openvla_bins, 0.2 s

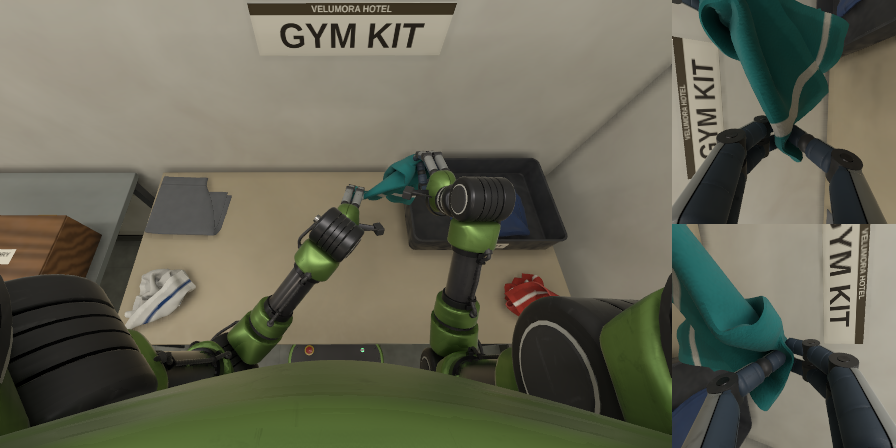R 200 -144 668, -15 -69 71, 0 -71 -70, 0, tips 0 -6 143, 12 9 146, -12 8 146. L 49 -73 710, 24 -64 73, -9 73 68, 0, tips 0 9 144, 12 -4 146, -12 -5 146. Base. Head 0 64. Camera 1028, 0 -44 -90

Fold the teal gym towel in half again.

128 128 128 128 128 128 0 128 128 128 128 128 128 128 128 128 128 128 128 128 128 128 0 128 128 128 128 128 128 128 128 128 128 128 128 128 128
